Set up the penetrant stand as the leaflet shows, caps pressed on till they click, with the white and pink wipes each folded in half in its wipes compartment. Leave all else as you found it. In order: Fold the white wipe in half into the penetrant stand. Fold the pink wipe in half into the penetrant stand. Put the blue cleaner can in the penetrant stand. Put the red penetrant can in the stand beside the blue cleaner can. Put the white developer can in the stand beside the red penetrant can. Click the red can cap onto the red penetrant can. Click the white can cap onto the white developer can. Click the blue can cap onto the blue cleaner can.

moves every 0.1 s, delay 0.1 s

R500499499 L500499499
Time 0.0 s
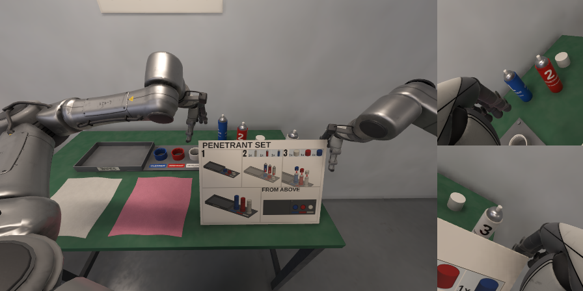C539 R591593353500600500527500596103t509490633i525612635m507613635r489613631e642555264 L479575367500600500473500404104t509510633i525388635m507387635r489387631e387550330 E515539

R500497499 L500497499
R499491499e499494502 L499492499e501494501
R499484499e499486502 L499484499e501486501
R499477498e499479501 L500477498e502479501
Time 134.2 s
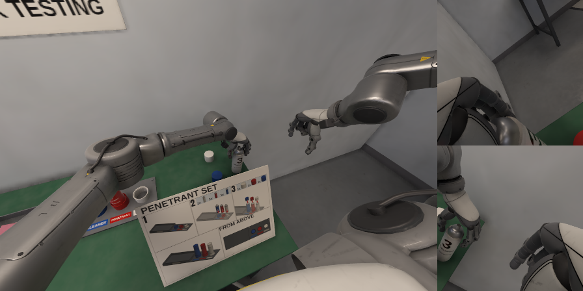C544 R565590348500600500474500597048t511507634i516595636m507547580r489543571e625495271 L521640379500600500407500463060t512487634i525411636m507411636r489410632e438571309 E478544

L499499498t501496500i500503500m500504500r500504500
L499500498t501495500i500505500m500505500r500505500e504496501
Lm500505500
Lt501496500i500505500m500506500r500505500
Lt501496500i500505500m500506500r500505500
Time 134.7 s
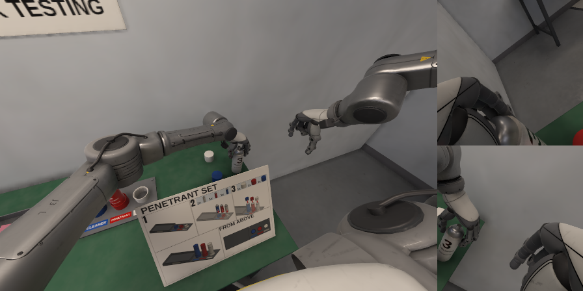C544 R565590348500600500474500597048t511507634i516595636m507547580r489543571e625495271 L520640379500600500407500463051t513483634i525415636m507416636r489415632e438570309 E478544

Li500506500m500501500r500505500
Lt500499500i500501500m500501500r500506500
Lt501487498i500506498m500504498r500505500
Lt502475494i499513497m500509497
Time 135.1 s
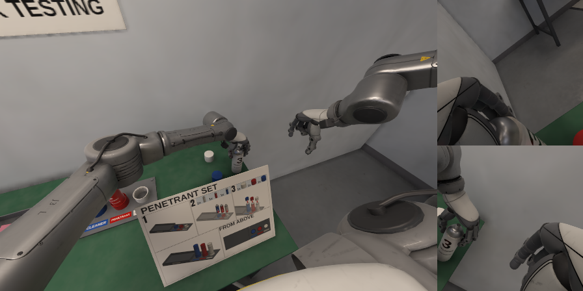C544 R565590348500600500474500597048t511507634i516595636m507547580r489543571e625495271 L521640379500600500407500463048t513482634i525418636m507418636r489421632e438570309 E478544

Lt503467491i498519496m500511497
Lt503468491
L499496498t503468491i498520495m499512497r499502500
L498487497t502469492
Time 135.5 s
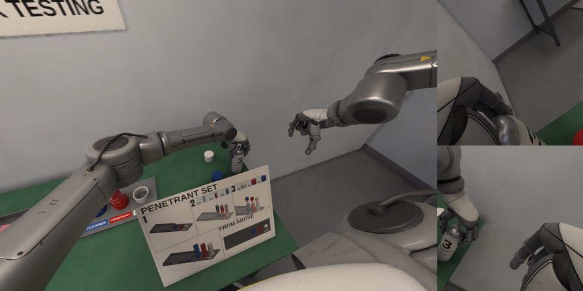C544 R565590348500600500474500597048t511507634i516595636m507547580r489543571e625494271 L520640379500600500407500463044t514479634i525418635m507418635r489424632e438570309 E478544

L495476496500499500500t502469491i498521495
L482468492500495500500t502469491m500512497
L466466487500490500500t502468491
L453470482500486500500t502468491e442476494
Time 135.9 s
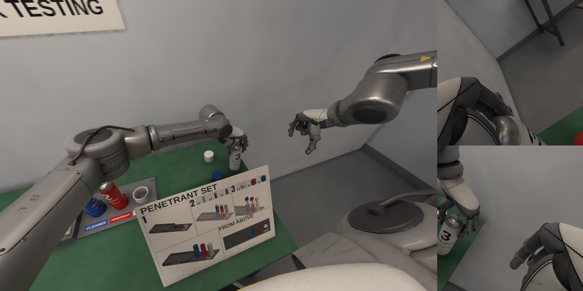C544 R565590348500600500474500597048t511507634i516595636m507547580r489543571e625494271 L515631377500600500409500459044t514479634i525419635m506419635r488425632e430565310 E478544

L446477479500484499500t502468491e439480488
L443485478499483499500t502468491e441492482
L442492478499483500500t502468491e445500478
L442497478499482500500t502468491
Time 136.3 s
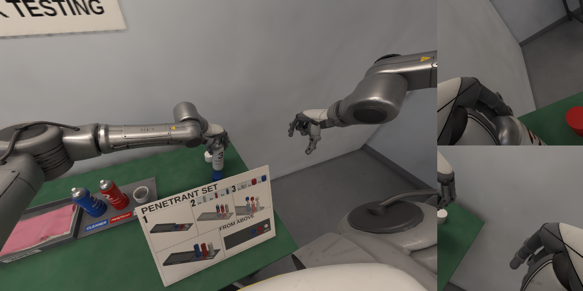C544 R565590348500600500474500597048t511507634i516595636m507547580r489543571e625495271 L493622369500600501421501438044t514479634i525419635m506419635r488425632e404558305 E478544

L441499478499482500500t502468491
L441499478499483500500t502468491
L441500478499483500500t502468491
L442500478499482501500t502468491e461502466
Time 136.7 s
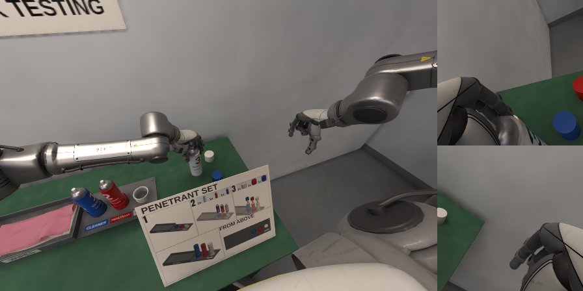C544 R565590348500600500474500597048t511507634i516595636m507547580r489543571e625494271 L468622360501600501440501420044t514479634i525419635m506419635r488425632e382560292 E478544

L441500478499482501500t502468491e464501464
L441499479499482501500t502468491e466501462
L441500479499482500500t501468491e469501461
L445500479500484500500t501468491e472499461
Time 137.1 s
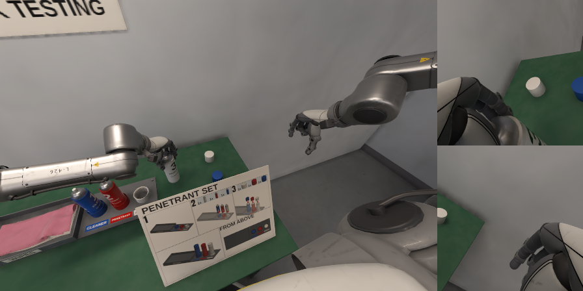C544 R565590348500600500474500597048t511507634i516595636m507547580r489543571e626494272 L444622352500600500464500407044t514479634i525419635m506419635r488425632e365562275 E478544

L450500481500485501500t501468491e477497465
L461500485499488501500t501468491e484496474
L474500490499492500500t501468491e491497484
L487499495t501468491
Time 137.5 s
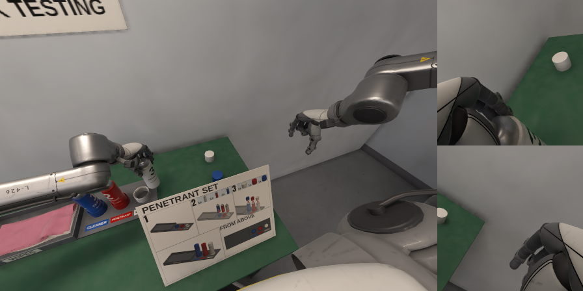C544 R565590348500600500474500597048t511507634i516595636m507547580r489543571e626495272 L425622345500600500483500401044t514479634i525419635m506419635r488425632e356561261 E478544

Lt501468491
Lt501468491
Lt501468491
Lt501468491
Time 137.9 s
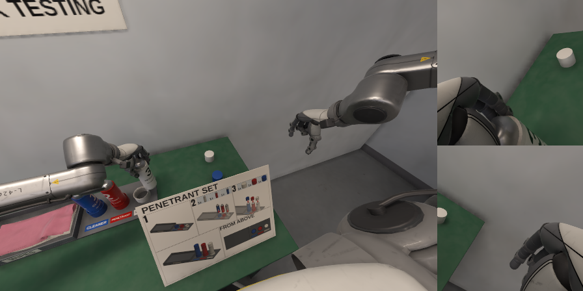C544 R565590348500600500474500597048t511507634i516595636m507547580r489543571e626494271 L423622345500600500485500401044t514479634i525419635m506419635r488425632e354561258 E478544

Lt501468491
L493499496t501468491
L483499492t500468491
L476500488t500468491
L474501487t500468491
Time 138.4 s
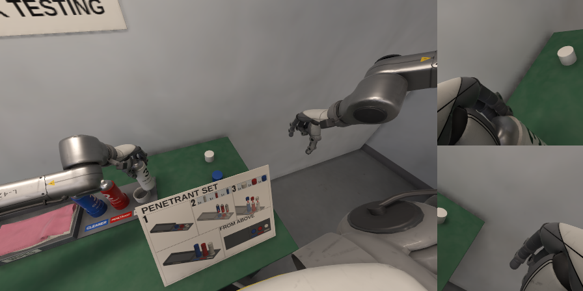C544 R565590348500600500474500597048t511507634i516595636m507547580r489543571e626494271 L419622343500600500485500401044t514479634i525419635m506419636r488425632e352560255 E478544

L479504490t500468491m501512497
L488507494t500468491
L495509497t500468491
L499511498t500468491
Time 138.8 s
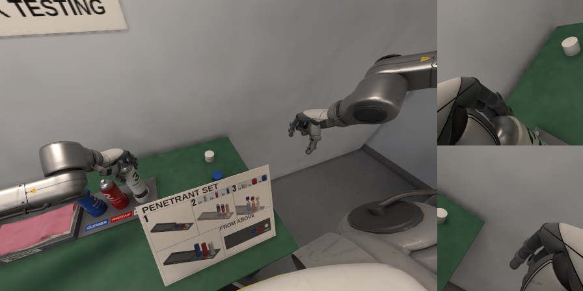C544 R565590348500600500474500597048t511507634i516595636m507547580r489543571e626495272 L411624340500600500484500401044t514479634i525419635m507419636r488425632e350559248 E478544

L500512499t500468491i498520496
L500511499t500468491
L500512498t500468491e502507502
L500514499t500468491e502508502
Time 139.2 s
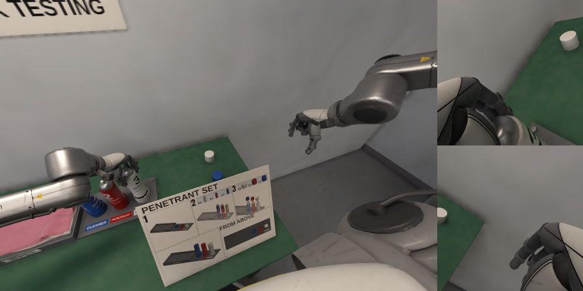C544 R565590348500600500474500597048t511507634i516595636m507547580r489543571e626494272 L411630340500600500485500401044t514479634i525419636m507419636r488425632e350563247 E478544

L500515499t500468491e503512502
L500516499t500468491e503512502
L500512498t500484497i499510499m500506499
Lt500499500i500501500m500501500
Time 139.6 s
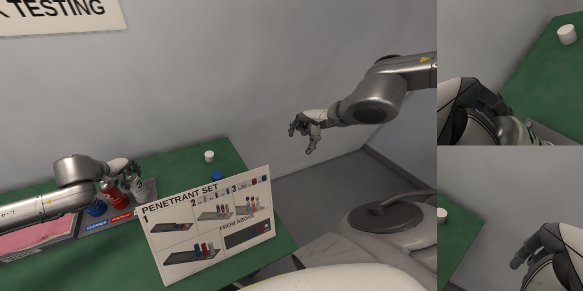C544 R565590348500600500474500597048t511507634i516595636m507547580r489543571e626495272 L411637340500600500484500401044t514479634i525419636m507419636r488425632e351568248 E478544

Lt500501500i500499500m500499500r500499500
L500499499
Lt500500499i500499500m500499500r500498500
Lt500501500m500499500r500498500
